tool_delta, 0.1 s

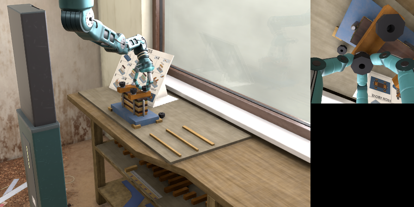R -57 731 2072, 0 100 0, -56 0 83, 28, tips 0 -24 151, 20 11 151, -18 10 151. Base. Camera 926, 0 37 93, 100 0 0

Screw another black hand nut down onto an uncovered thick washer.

R501497499499501505485t500529484i468478475m532479475 B500500500
